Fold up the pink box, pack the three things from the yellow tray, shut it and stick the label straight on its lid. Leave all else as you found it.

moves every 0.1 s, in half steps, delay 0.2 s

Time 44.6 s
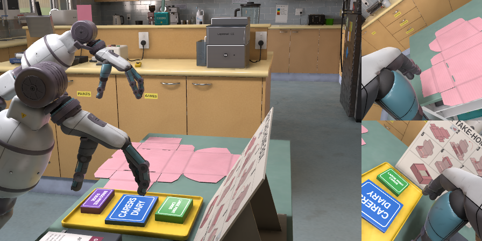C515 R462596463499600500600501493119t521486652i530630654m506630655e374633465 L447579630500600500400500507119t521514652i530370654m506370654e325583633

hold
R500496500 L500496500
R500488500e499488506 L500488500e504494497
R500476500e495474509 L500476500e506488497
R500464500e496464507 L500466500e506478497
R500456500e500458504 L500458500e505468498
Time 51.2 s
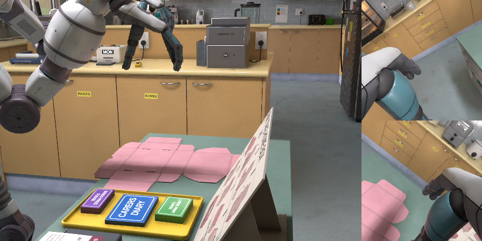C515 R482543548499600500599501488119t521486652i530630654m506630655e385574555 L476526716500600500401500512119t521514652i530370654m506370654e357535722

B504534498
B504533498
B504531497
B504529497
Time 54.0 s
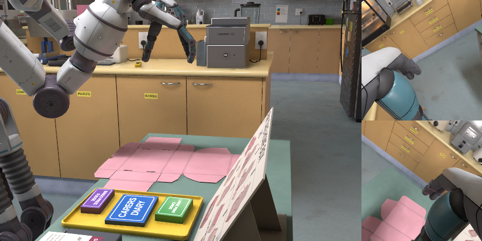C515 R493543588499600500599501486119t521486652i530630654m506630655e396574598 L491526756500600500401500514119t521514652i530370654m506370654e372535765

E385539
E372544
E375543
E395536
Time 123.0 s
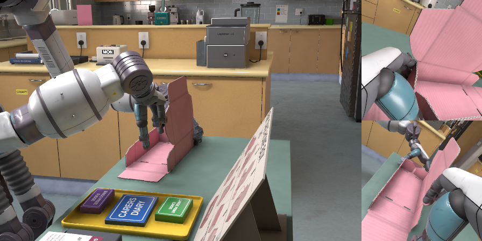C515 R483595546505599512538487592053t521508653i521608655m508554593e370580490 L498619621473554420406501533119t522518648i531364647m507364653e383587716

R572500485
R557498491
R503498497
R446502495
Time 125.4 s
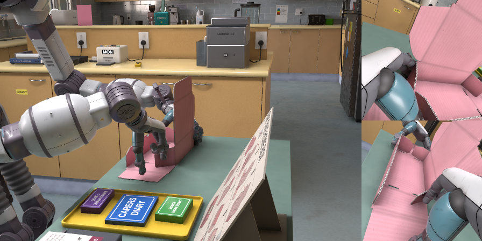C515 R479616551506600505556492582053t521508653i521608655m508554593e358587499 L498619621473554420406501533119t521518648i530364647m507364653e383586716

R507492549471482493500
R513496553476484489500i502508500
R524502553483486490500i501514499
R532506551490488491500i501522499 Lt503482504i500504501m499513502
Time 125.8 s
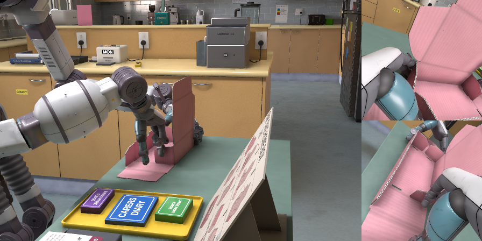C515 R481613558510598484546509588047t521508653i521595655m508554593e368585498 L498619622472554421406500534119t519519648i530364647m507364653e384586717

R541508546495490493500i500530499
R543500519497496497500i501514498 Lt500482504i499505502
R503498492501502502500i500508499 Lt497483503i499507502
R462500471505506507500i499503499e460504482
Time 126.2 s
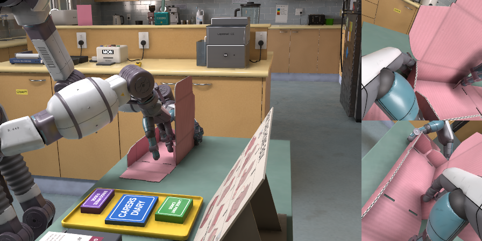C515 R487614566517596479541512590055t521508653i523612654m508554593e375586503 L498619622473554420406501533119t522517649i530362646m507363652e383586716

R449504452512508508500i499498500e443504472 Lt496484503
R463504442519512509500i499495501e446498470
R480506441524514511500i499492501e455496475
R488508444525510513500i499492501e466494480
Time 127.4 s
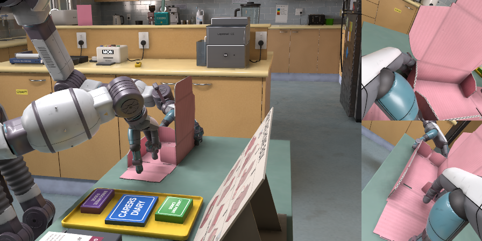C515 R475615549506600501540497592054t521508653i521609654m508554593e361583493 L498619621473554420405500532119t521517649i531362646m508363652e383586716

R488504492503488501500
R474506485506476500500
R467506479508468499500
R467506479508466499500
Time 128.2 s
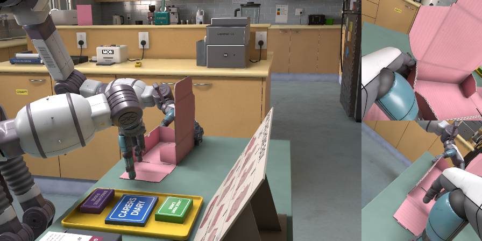C515 R466617544506599511511489599054t521508653i521609654m508554593e359579486 L498619621473554420405500532119t520517649i531362647m508363652e383586716

R448504515503484501500
R453502533e467508505
R477500542
R507500543 Lt494485503
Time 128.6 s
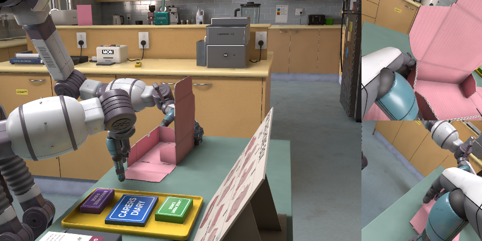C515 R457617544504599515495485599054t521508653i521609654m508554593e355577483 L498619621473554420405500532119t520518649i531362647m508363652e383586716

R532500525501506502500
R544502507502514504500
R548498501500524504500
R544496507494528507500
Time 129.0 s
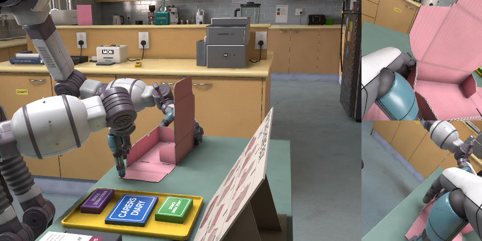C515 R458617552503599515498485599054t521508653i521609654m508554593e356580487 L498619621473554420405500532119t520518649i531363647m508363653e383586716

R539490516486528508500
R534488525479524511500
R529488533476520515500
R529490538477518518500
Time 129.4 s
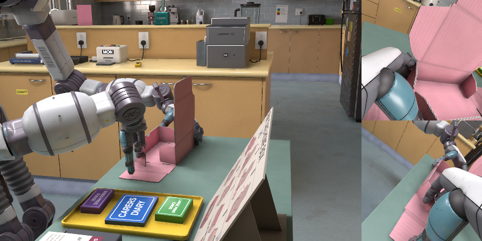C515 R467616554500600508518492598053t521508653i521608654m508554593e361581490 L498619621473554421405500532119t519518649i531363647m508363653e383586716

R524490542482518518500
R518492549486516519500i499505500e556508541 L496508495
R510498554492514518500i498512500e543514545
R502502556497512514500i497517499 Lt504482504i500506502m499514502
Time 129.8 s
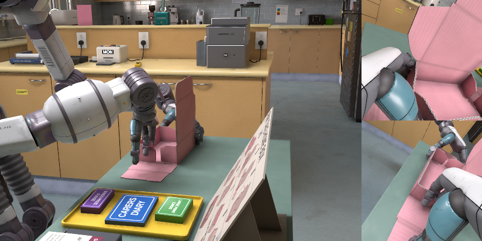C515 R471614560488599494529509595049t521508653i523599655m508554593e374581495 L499619622473554420405500532119t518518648i530363647m507363652e383586717

R489500546499508507500i499509499
R482500536
R494500496499498498500i500502499 Lt500483504
R510502457502494495500
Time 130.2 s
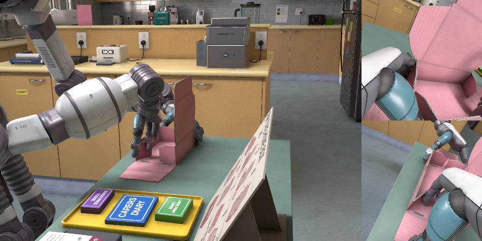C515 R470613572478597492536515592055t521508653i520612654m508554593e380584502 L498619622473554421406500533119t521517649i530362646m507363652e384586717

R509504433506490489500i501498500
R494508433508488484500i501497500 Lt498483503
R483506440511486480500i501496501
R478508448515488479500t500501500i500496501
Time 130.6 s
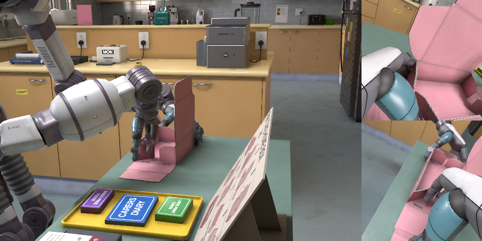C515 R471614565483598493532512594056t521508653i520613654m508554593e377582498 L498619621473554421406501533119t521518649i530362646m507363652e383587716

R487506460518500482500t500504500i500494501e431504481
R499502468522512484500t500507496i500491495 Lt496483503i500507502m500515503
R506500474522518486500t501508492i501491492
R506500474522520486500t501510499i501492500m500500499
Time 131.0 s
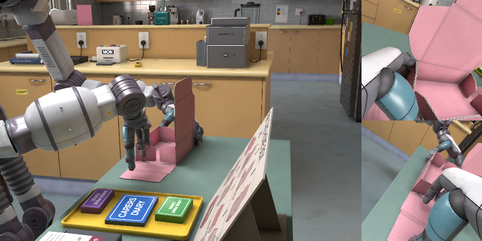C515 R468615554498600503528497596052t521509653i521608655m508554593e363581491 L498619621473554420406501533119t521517649i530362646m507363652e383587716

R504500474524520485500t500498502i500501499m500500501
R504502474524520486500t500499499i501499495m500500501
R504502474524518486500t500499494m500500501 Lt495484503
R507502475524518485500t500502492i500500495
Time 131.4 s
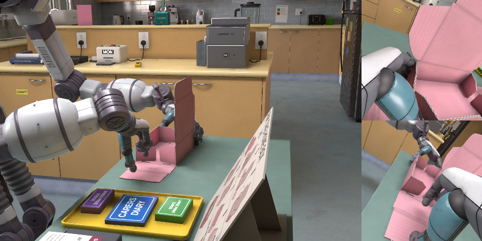C515 R470614549511597522541475588040t522516652i522599651m508554593e351584492 L498619621473554421405500533119t521517649i530362646m508363652e383587716

R507502475522520486500t500508499i501492498m500500498
R505502476522520486500t500500499i500501500m500500499
R504502474522520486500t501499499
R505502476522518486500t500497497m500500501
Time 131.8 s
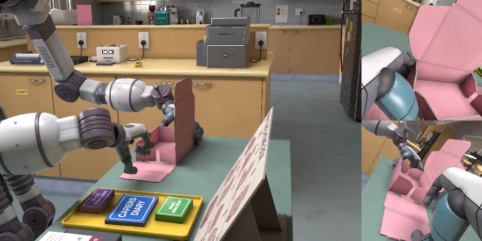C515 R472614544525590536549456575034t522520646i523594644m508554592e340587497 L498619621473554421405500532119t520517649i530362646m508363652e383587717

R503502486514512492500
hold
Lt494484503i501507503
hold
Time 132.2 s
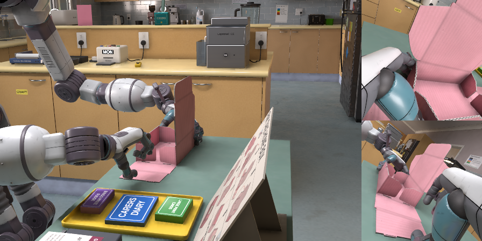C515 R473614540536582544553443563038t522518643i523598645m508554593e332591505 L498619621473554421405500532119t520517649i530362646m508363652e383587717

R502502499
R504508500 L499500498494502502500
R504514500 L499494498489502505500
R505516502 L499490498487500505500
R507514501501498497500 L500486500486500504500
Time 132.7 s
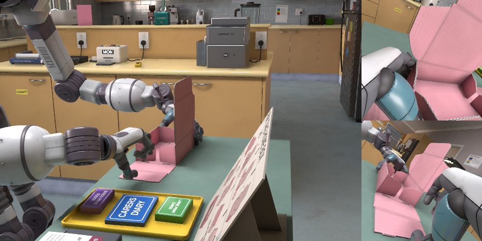C515 R473614540536582544553443563038t522518643i523598645m508554593e333591505 L498619621473554420405500532119t519517649i531362646m508363652e383587716

R505516502 L501486502486500504500t500484503i500506502
R505516502 L501488502487500505500
R503512501
L499498498496502502500t501484504i499506502
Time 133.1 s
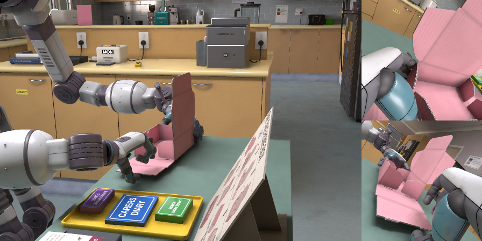C515 R474618541536582545551442564038t522518643i523598645m508554593e334592506 L498616621471544415405500532119t515517648i531363647m507362652e383588714

hold
hold
hold
Lt502483504
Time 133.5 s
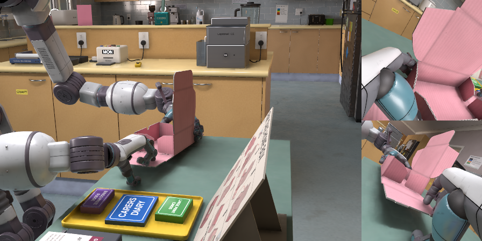C515 R475619541536582545551442564038t522518643i523598645m508554593e334592507 L498614621469541414406500533119t516517648i530363647m507363652e383588713

R500500500 L498500501
L496498502
L496498502
hold
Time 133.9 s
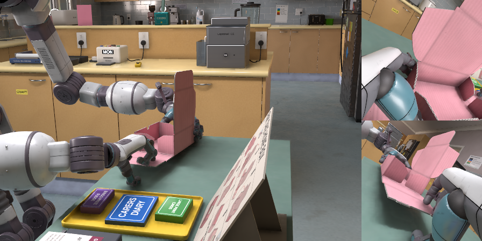C515 R475619541536582545551442564038t522518643i523598645m508554593e334592507 L498614621469541414406500533119t518518649i530363647m507363653e383588713

hold
R507500521
R513500540
R515500550e515512526
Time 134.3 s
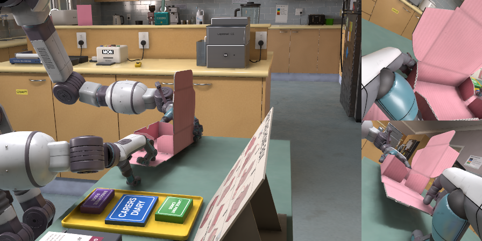C515 R475619541536582545551442564038t522518643i523598645m508554593e334592507 L497614621469541414406500533119t518518649i530363647m507363653e382588714

R515498546498500501500t501502497i500498497 L500502500
R513486536493498505500t501505492i501495492 L500510500507498497500
R508472520485498511500t502505492 L499518498515498494500
R507468517479494517500t500501499i501496494 L498520496518500492500
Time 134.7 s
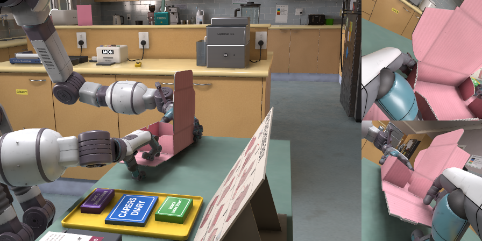C515 R478619551535583544552444564036t523519641i523597643m508554593e337594511 L497615621470541414406500533119t518518649i530363647m507363653e382588713

R509472522474490520500t500497504i501496497 L498522496518500492500
R511468530472484521500t500499502i500500501 L500514500513500495500
R513462540472482521500t501507498i500496500m500500498
R515456552473480518500t502518494i502489497m500499496e599482487 Lt496483503i499506502
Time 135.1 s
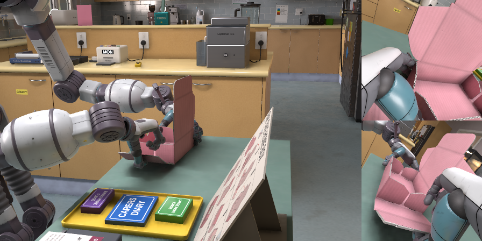C515 R479613555522593531554462575033t523520639i525591635m508554593e345591503 L497619621473553420406501533119t520518649i530362647m508363653e383587716

R517458562476478515500t502525492i503480493
R520462574482480510500t502520494m500500496
R525470581492486506500t501494498i499508502m500500503
R527484584499492503500t500487499m500500503
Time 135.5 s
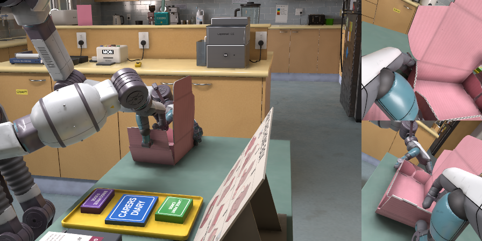C515 R482605566508599515544484588009t524537634i527577632m508554589e365586500 L497619621473554420406501533119t521517649i530362646m508363653e383587716

R528500582t501487499m500499506
R524522572502498499500t501497498m500500504e529514553
R519538566t502504497 Lt502483504m499515502
R514548555504498498500
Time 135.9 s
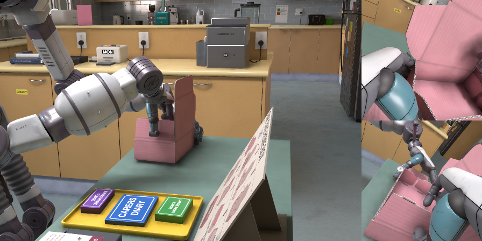C515 R487602581505599511540488591034t523518636i525588635m508555594e380586507 L498619622473554421406501533119t518517648i529362646m507363653e383586717

R510550539t502514495m500496499 L492510482
R499512498t501511495m500498498
R487462460t501508496m500499498 Lt499482503m498514502
R479450435m500500498
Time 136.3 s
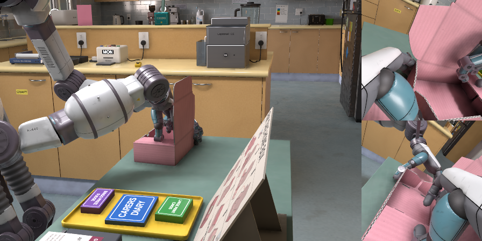C515 R489610590505599511538488592026t525525632i525589635m508554595e383588514 L498619622473554420406501533119t521518649i530362646m508363652e383586717

R475456424
R471468415504500500500t499498503e461488447 Lt497483503
R468478407508500499500t499496504e446490449
R465488402514500496500e431490449
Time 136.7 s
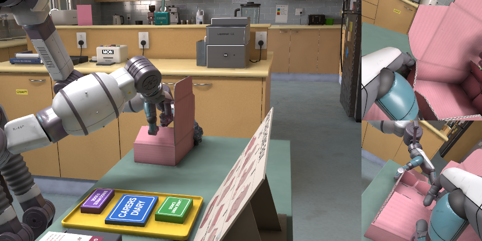C515 R485600576506599513539486591020t526532629i525589635m508554593e379586505 L497619621473554420406502533119t521517649i530361646m507362652e383587716

R464490398518500492500t499498502e422490453
R462504399522500491500e415494462 Lt496484503
R465520402525500492500t499498501i499502500e417496474
R473540416525498492500t499495502i499505502e432502492
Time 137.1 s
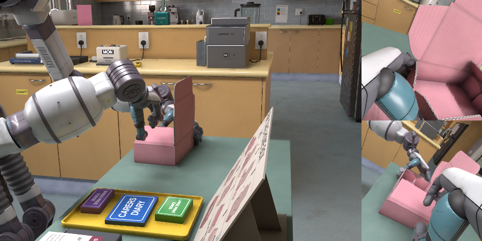C515 R478597558510597522538476589023t525528633i525589635m508554593e365583495 L497619621473554420405502533119t521517649i529361646m507362652e383587716

R481558434524496490500e447510509
R492572466522496491500e470520528
R501570493519496494500e493522535 L500506500501500502500t495484503m500515503
R503546503510496498500
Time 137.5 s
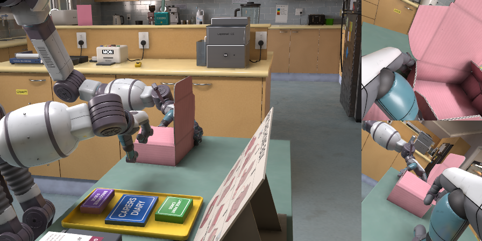C515 R472604541516591539534457584029t524524635i524593636m508554593e349584492 L497619621473554420405501533119t520517649i529361646m507362652e383587716

R503516503502498499500
hold
hold
R507502527493502503500
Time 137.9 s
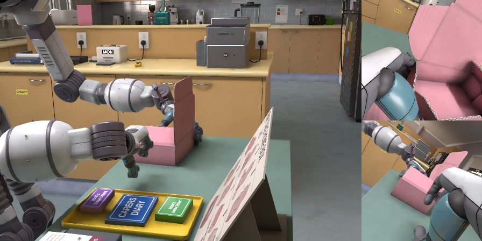C515 R472613541518586548531449580030t524523635i524593637m508554593e349587497 L498619621473554420405501532119t520517649i530362646m507363652e383587717

R512504556489502505500
R517502567491502504500
R520500563
R521498561504500498500 Lt494483503i501507502
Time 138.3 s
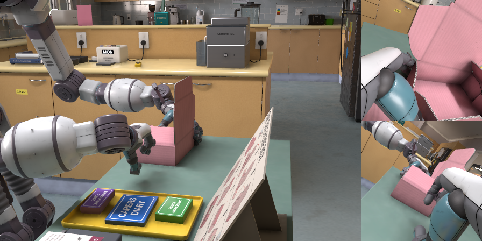C515 R474614548517589543532454583030t524523635i524593637m508554593e350587498 L498619621473555421405501532119t520517649i530362646m508363652e383586717

R523498560509500496500 Lt496487502i501505502m500511502
R523498560513500495500 Lt499496501i500502501m500504501
R520498559513500495500t500502498i500498498 Lt500501500i499500500m499500500
R517500545511500495500t500502499i500498499 Lt500501499i499499499m499500499
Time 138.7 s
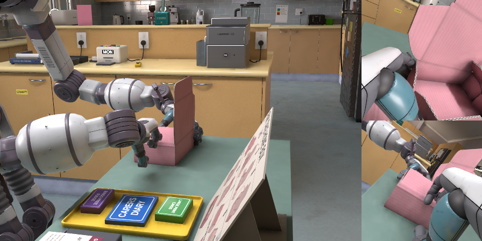C515 R478613561518587546532451581030t524523635i524593637m508554593e354590504 L498619621473555421405501532119t520517649i530361646m508362652e383586717

R512506534507500497500t501507498i501496499m500500497 Lt500501499m499499499
R511510530504500498500t501510498i501494499m500499496 Lt500501499i500499499m500499499
R511512530t501511497i501494499
R509514527488500503500t501512497i501492499m500500496
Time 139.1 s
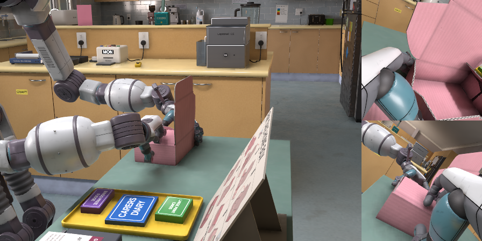C515 R482613570520583552530444577023t524527633i526586633m508554592e357593511 L498619621473555421405501532119t520519647i529359644m507360651e383586717

R507518521473500509500i500495501m500500496
R504520514466502512500t500502500i499500503m500500496e527490482
R501522508463502515500t499495501i498505505m500500496e530488483 Li501502501
R501524508461500516500t499493502i498508506e537486485 Lt500499500
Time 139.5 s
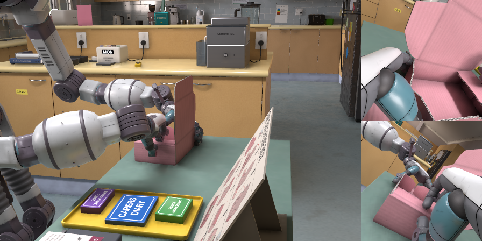C515 R484613574517589543532454583005t525540630i527577628m508554586e361593511 L497619621473554421405500532119t520520647i529358644m507360651e383587716

R503520503460500514500t500496501i499503503
R500512500462500514500t501502500i501497498m500500501
R498508501462500512500t501505499i502493496m500500502
R498508501462500512500t500505499i501494496 Lt499498501i500502501
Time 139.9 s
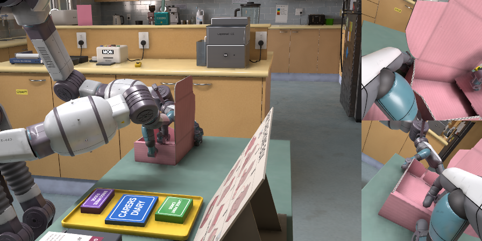C515 R483617575507598517536481591015t525534632i526584633m508554583e369590508 L497620621473554420405500532119t521520647i530359644m507360651e383587716

R496508502462502512500t499499501i499504503m500501510 Lt501504499i500494497m498506501
R496510502463502509500t500501500i499502504m500501507 Lt501500500i500495498
R494510502463502509500t500504499i499499503m500501502 Lt502491503i500501500m499508501
R494512500461502510500t500503499i500497500m500500496 Lt501480506i499509504m500509502
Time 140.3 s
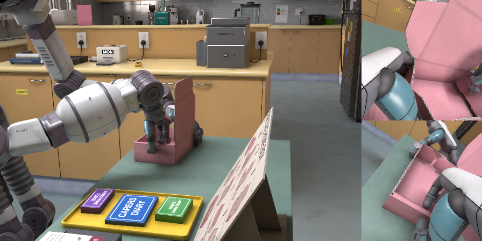C515 R483618574499599489537510592011t524536632i526582632m508553586e379586506 L497620621473554421405500533119t520522646i530356643m507362651e383587716

R496512500464502508500t500503500i500497500m500500496 Lt500478506i499511505m500510502
R497508499478500505500m500500496 Lt500480505
R497504499492500501500t501502501i500500501m500501497 Li500505502m500511502
Rt501501500i500501501m500500499
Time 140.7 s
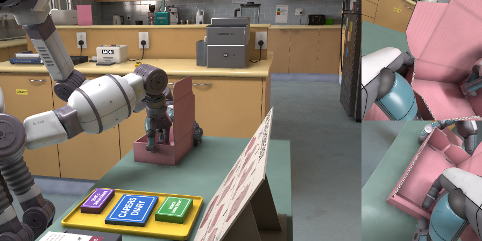C515 R482619573493593464537536586011t524537632i526581633m508554584e388583509 L497620621473554421406501533119t521518648i530360645m507362651e383587716

Rt501501500m500500502 Lt499482504
Rt501502499i500499500m500499504
R497502499t501508497i501493498
R497500497503500501500t501509497i501492498m500500501
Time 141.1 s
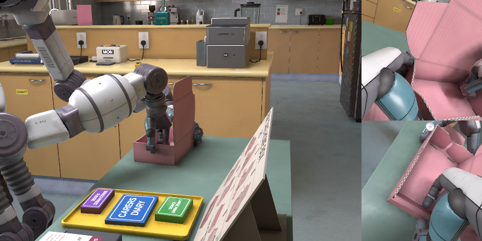C515 R481619573493592462537537585012t524537633i526582634m508555584e389583509 L497620621472554421406501533119t521518648i530360645m507362651e383587716

R497500497
R497500497502500499500t501508497i501491497m500500499
R495500498502500499500t501509497m500500499e489506500
R494500496502500499500i502490496m500500498
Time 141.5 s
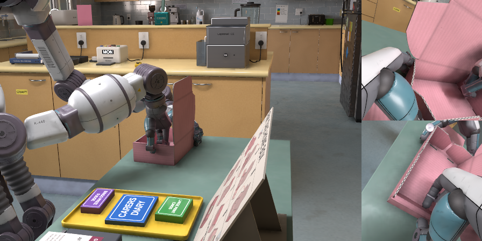C515 R481619573493593464537536585010t524538633i526582634m508555586e389583509 L497620621472554421406500533119t521518648i530360645m507362651e383586716

R494500496503500501500t502510496i502489496
R496500495503500501500
hold
R498502496500500500500t502511495i502489496m500500499
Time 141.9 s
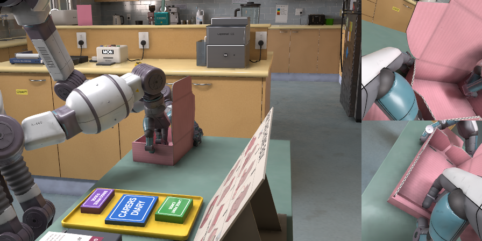C515 R480619572493594466537534586008t524539633i526581633m508555584e387584509 L497620620472554421406500534119t521518648i530360645m507362652e383587716

hold
Rt502512494i502488495
hold
Rt502513494i502487495m500501499
Lt498483504i499504502m499512502
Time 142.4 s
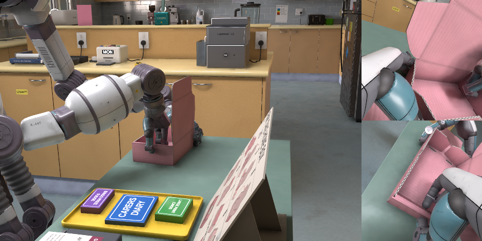C515 R480619572494594467538533586008t524540633i526581633m508555583e387584508 L497620620472554421406500534119t521518648i530360645m507362652e383587716

Ri502486495m500500498
Rt502514493i502485494
hold
R499500498t503515493
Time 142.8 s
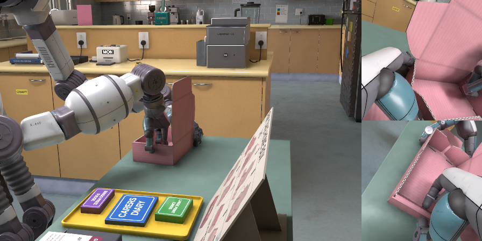C515 R480619572494594467538533586008t524540633i526581633m508555582e387584508 L497620620472554421406500534119t521518648i530360645m507362652e383587716

R502500499t503516492i503484493
hold
R502502499t503518492i503483493m500501499
R500502500
